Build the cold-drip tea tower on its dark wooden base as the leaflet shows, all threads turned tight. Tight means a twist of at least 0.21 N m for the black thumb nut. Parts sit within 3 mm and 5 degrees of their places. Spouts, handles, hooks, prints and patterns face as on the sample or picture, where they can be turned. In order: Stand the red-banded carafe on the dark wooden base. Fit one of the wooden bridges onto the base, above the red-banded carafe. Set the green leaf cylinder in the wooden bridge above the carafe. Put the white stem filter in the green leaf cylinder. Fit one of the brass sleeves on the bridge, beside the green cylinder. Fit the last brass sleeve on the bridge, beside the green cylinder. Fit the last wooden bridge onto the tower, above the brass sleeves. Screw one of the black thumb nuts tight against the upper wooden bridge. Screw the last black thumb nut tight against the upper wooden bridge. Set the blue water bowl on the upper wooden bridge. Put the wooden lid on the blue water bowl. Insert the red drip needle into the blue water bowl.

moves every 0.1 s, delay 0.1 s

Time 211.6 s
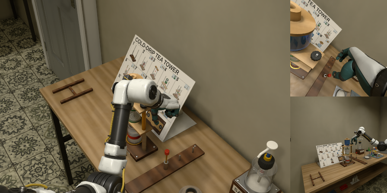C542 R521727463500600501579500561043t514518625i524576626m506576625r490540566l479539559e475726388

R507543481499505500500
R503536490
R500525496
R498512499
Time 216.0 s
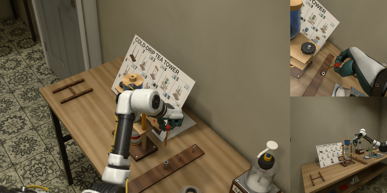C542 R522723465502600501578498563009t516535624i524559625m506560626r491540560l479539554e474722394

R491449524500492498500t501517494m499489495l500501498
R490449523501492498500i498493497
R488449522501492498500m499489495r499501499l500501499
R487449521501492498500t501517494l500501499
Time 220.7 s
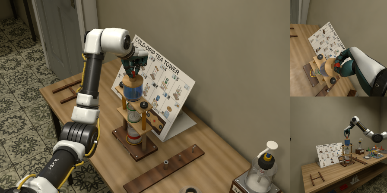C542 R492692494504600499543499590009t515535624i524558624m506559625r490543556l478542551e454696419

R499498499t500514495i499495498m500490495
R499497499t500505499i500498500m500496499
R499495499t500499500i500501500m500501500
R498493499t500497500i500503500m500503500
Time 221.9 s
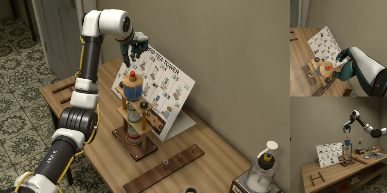C542 R492676494504600498543500590041t515519625i524575626m506574625r490541564l478540557e455683423

Rr500500502
Rl501500501
R497498500r500499501
R489497506r500499501
R480495513501500501500
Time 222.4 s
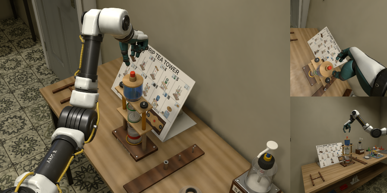C542 R490676495504600498543500590040t515519625i524575626m506574625r490540566l479540559e454682423

R470493519l500499501
R464492523501500502500
R462493524
R464493523501500502500
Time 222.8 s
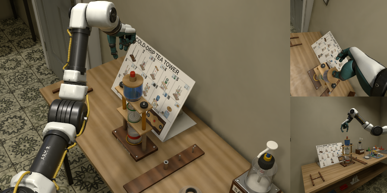C542 R477674504502600499543500590040t515519625i524575626m506574625r490540566l479539560e445675425

R471494519
R480494513
R489496506
hold
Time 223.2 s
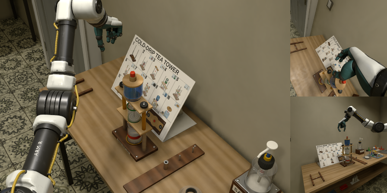C542 R468672511501600500543500590040t515519625i524575626m506574625r490540566l479539560e441669426

R498499499
hold
hold
hold
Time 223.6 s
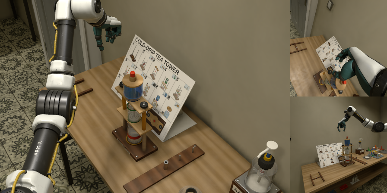C542 R468672511501600500543500590040t515519625i524575626m506574625r490540566l479539560e440669426

hold
hold
hold
hold
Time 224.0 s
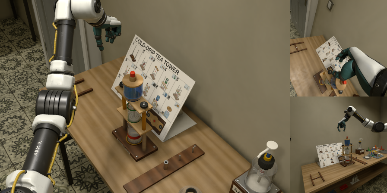C542 R468672511501600500543500591040t515519625i524575626m506574625r490540566l479539560e440669426

hold
hold
hold
hold
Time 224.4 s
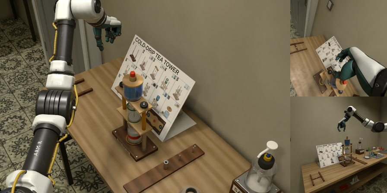C542 R468672511501600500543500591040t515519625i524575626m506574625r490540566l479539560e440669426

done
